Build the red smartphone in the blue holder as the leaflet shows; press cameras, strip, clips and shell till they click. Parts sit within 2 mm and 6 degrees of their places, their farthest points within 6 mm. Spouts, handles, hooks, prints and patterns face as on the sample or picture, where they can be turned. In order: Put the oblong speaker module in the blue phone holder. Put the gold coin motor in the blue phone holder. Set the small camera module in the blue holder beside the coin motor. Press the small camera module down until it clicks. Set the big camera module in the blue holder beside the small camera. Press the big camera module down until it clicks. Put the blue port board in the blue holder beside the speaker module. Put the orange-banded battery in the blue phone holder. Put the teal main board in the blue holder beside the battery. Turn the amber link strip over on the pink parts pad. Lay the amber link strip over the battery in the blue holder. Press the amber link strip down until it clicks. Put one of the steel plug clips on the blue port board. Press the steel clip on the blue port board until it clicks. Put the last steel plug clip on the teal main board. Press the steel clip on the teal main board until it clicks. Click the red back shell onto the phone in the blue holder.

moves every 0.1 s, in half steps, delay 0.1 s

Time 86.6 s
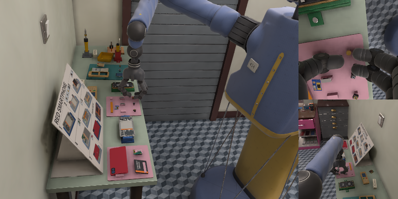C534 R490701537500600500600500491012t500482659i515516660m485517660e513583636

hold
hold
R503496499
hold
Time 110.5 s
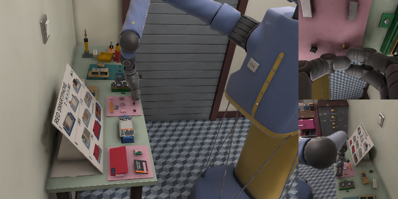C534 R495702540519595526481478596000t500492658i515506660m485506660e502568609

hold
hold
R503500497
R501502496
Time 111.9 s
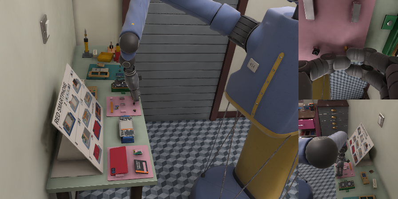C534 R495703539518595526481478596000t500492658i515506660m485506660e501568608

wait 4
R503496497
hold
R504498495
hold
R503500497
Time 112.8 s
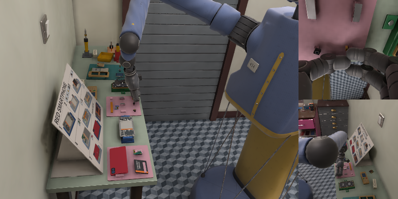C534 R495703538518595526481478596000t500492658i515506660m485506660e501568608

R503498497
R501498496
R502498494
R504498495
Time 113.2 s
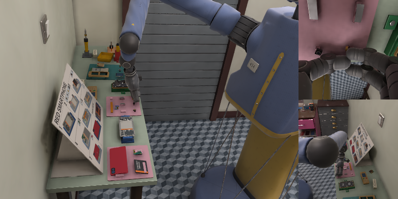C534 R495703538518595526481478596000t500492658i515506660m485506660e500568607

R505498493
hold
R501496496
hold
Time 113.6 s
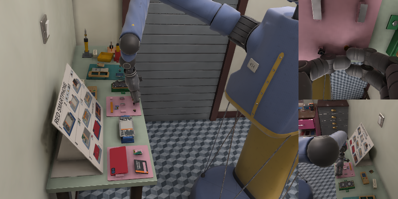C534 R495703537518595526481478596000t500492658i515506660m485506660e500569606

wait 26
R503496499t500499500
R503492499t500496500i500504500m500503500
R503490499500504500500t500492501i500509500m500508500
R503488499502510501500t500490501i500510500m500510500
R503488499503520503500
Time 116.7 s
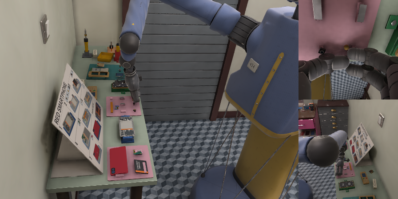C534 R495702537519595526482478596000t500489658i515509660m485509660e500568607

R503486499503528503500m500505500
R503484499504538506500t500499500i500502500
R503482499504546506500e510484512
R502480501504550508500e516470510
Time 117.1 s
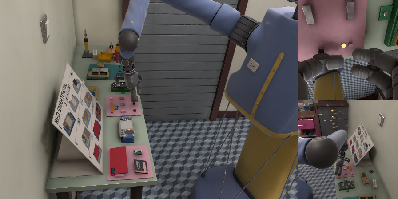C534 R495700537521595524502475597012t500482659i515516660m485517660e501569609

R500476500505550508500e515480518
R499474497503552510500e515500529
R496476494503552510500e514506533
R490482492503550510500
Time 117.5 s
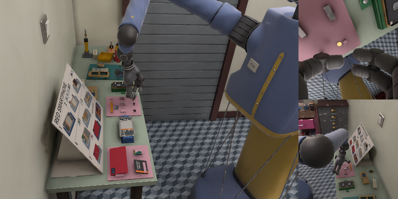C534 R495696536523595519535473590013t500482659i515517660m485517660e505564613

R487490489502550511500
R490502488502550511500
R493512491500550513500
R496518494500550513500e509524533
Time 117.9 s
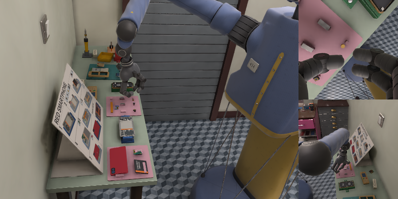C534 R492694534522597512571476566013t500482659i515517660m485517660e506567618

R501518498499550515500e511526534
R503514497499550515500e512538538
R503514499498550516500
R504512501498548516500
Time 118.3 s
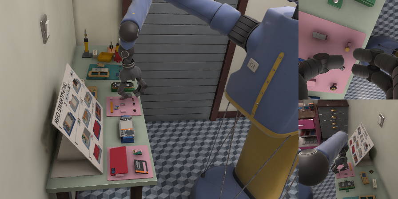C534 R491698534516599506590483539013t500482659i515517660m485517660e508572625

R504508499496546516500
R505508498497540514500
R504508499498532512500
R503504499499522508500
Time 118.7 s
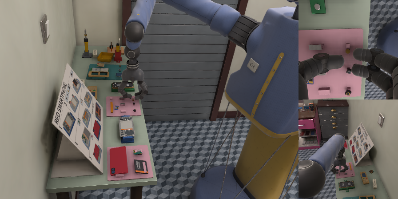C534 R491701534504600500600496502013t500482659i515517660m485517660e511577631

R503502499499514504500
R503500499499506502500
Re502500505
R503496499
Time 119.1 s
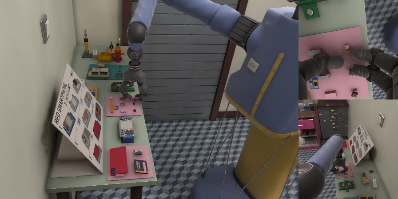C534 R491702534500600499600500490013t500482659i515517660m485517660e511579633

hold
hold
R503498499500504500500
R500500500500522500500
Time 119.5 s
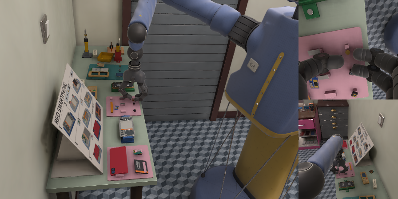C534 R491702534500600499599500490013t500482659i515517660m485517660e511578632

R498504499500540500500
R500506500500532500500
R503506499
R503508499e499502497
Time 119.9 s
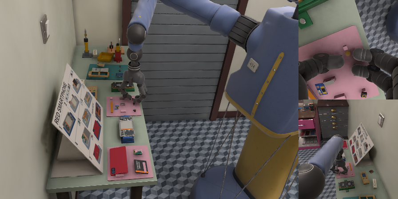C534 R491704534500600499595500470013t500482659i515517660m485517660e511580632

R503508499
hold
hold
hold
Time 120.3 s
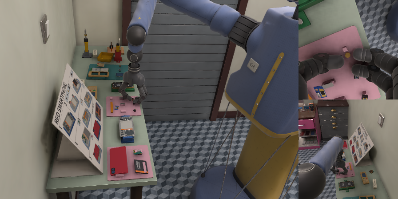C534 R491705534500600499595500470013t500482659i515517660m485517660e511580632

hold
R501498498501500503500
hold
R503498499501500503500
hold
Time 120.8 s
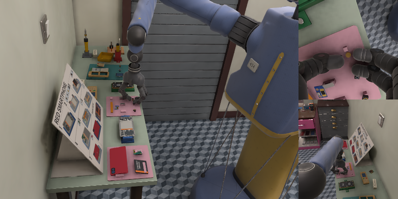C534 R490706534499600500595501470013t500482659i515517660m485517660e510580631

hold
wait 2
Rt500506500i500495500m500495500
hold
hold
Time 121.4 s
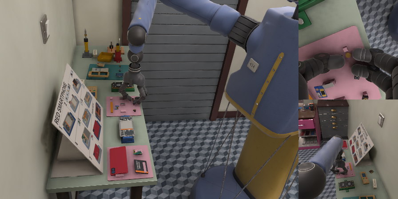C534 R490706534498600500595501470008t500484659i515515660m485515660e510579631

Rt500504500i500495500m500495500
Rt500503500i500495500m500495500
Rt500499500i500500499m500495500
Rt500500499i500499499m500501500
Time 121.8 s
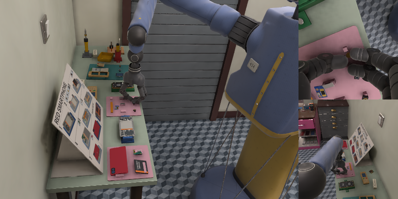C534 R490706534498600500595501470000t500488660i515512661m485509660e510579631

hold
Rt500502499i500498500m500501500
hold
hold
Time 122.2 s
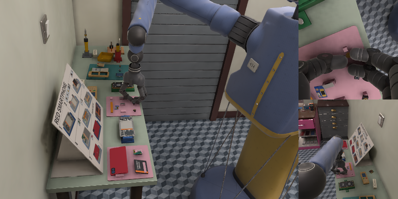C534 R490706534498600500595501470001t500487659i515512660m485510660e510579631

R503484499
R503470499
R503454492
R499446478500498500500
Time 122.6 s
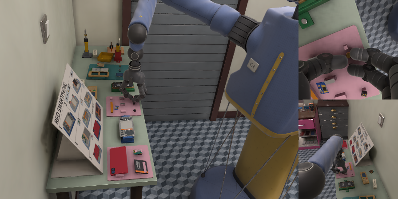C534 R491702534498600500595501470000t500488659i515512661m485509660e511578632

R494450447500494500500e482468457
R492466416503492499500e462462424
R490482394502492501500e450472397
R488492383500492500500e450482392
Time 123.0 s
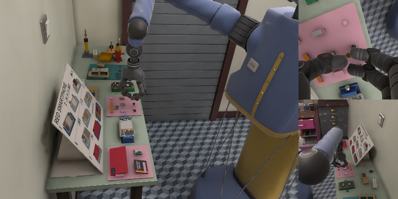C534 R489693520499600500597501474000t500488659i515512661m485509660e507572622

R489496383500492500500e454488392
R489496385499492502500e461492392
R489498383499490502500e465494391
R489498383498490499500e470498389
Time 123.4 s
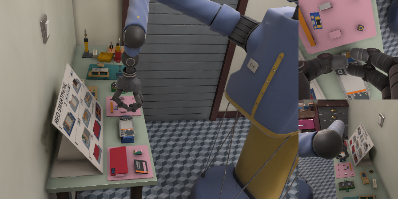C534 R486693495498600501598502480000t500488659i515512661m485509660e497567597

R488496387498492499500e476500397
R489498396499492502500e481504406
R493506414499492502500e486506422
R494512434497492501500
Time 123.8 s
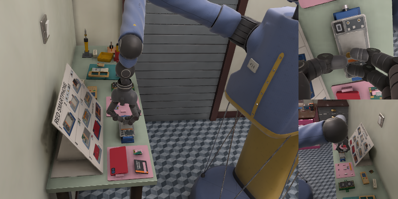C534 R483694472499600501599501487000t500488659i515512661m485509660e492566573

R497518463497494501500
R501522485499496502500
R501512496
hold
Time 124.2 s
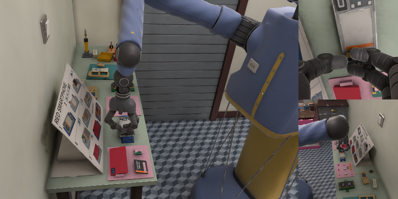C534 R482698465499600500600501490000t500488659i515512661m485509660e490568564

hold
hold
hold
R503500499
R503502497
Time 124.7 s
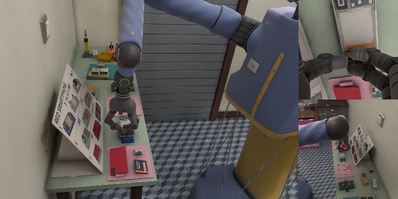C534 R482698465498600500600502491000t500488659i515512661m485509660e490569564

R503504497
R503504499
hold
R503500499
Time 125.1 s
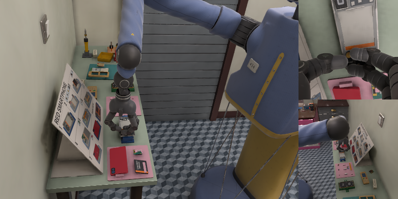C534 R482699464498600500600502490000t500488659i515512661m485509660e489570563

R503502499
R503502499
R503498499
hold
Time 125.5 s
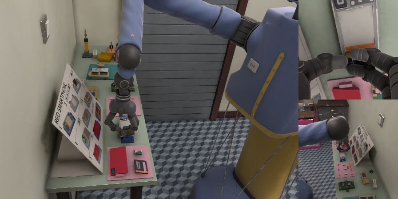C534 R482700464498600500600502490000t500488659i515512661m485509660e489570563

hold
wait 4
R502496501
hold
hold
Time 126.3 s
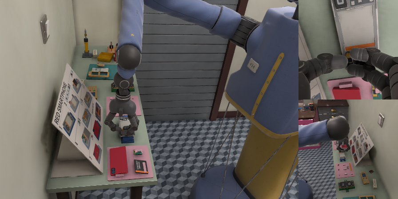C534 R482700465498600500600502490000t500488659i515512661m485509660e489570563

hold
R503498499
R503500499
hold
R503502499
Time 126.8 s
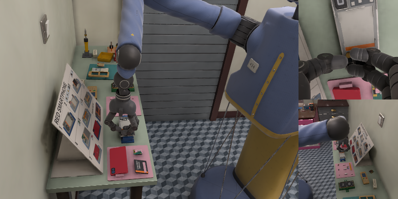C534 R482700465498600500600502490000t500488659i515512661m485509660e489570563

R502504501
R503496499
hold
R503498499
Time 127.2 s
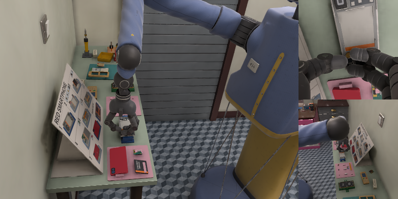C534 R482700465498600500600502490001t500487659i515512661m485509660e489570563

hold
hold
hold
Rt500501500
Ri500499500
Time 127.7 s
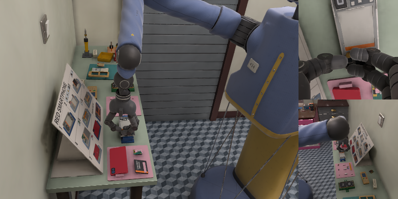C534 R482700465498600500600502490000t500488659i515512661m485509660e489570563

R502498501t500499500i500501500m500501500
Rt500498500i500503500m500503500
Rt500496500i500504500m500504500
Rt500495500i500505500m500505500
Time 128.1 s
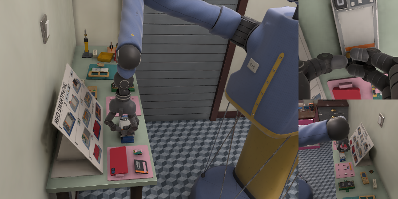C534 R482700465498600500600502490002t500487659i515512660m485510660e489570563

Rt500495499i500505500m500505500
Rt500496499i500504500
Rt500498500i500502500
Rt500501500m500502501
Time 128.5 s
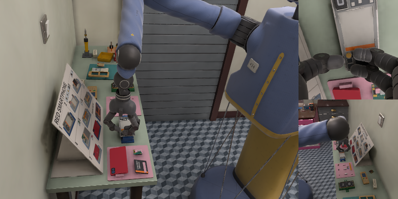C534 R482700465498600500600502490012t500482659i515517660m485515660e489570563

Rt500501500i500499500m500502501
hold
R503494499m500502501
R503486499m500503501
R504478501m500501500
R504472518500496500500
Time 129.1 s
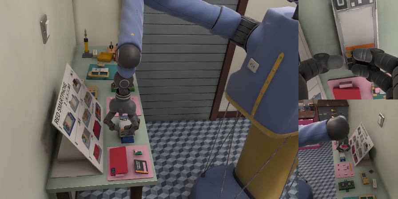C534 R482699465498600500600502490013t500482658i515517660m485517660e490570564

R503470537501492498500m500499500
R503476561499490496500
R505488579500486494500e512496577
R504498589500484494500
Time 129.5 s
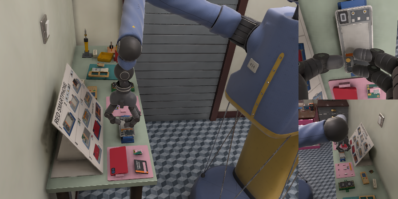C534 R482694472500600500600500495013t500482658i515517660m485517660e491567573

R504500582500484494500
R504510570502486494500
R505518551502486494500
R503522527502488494500
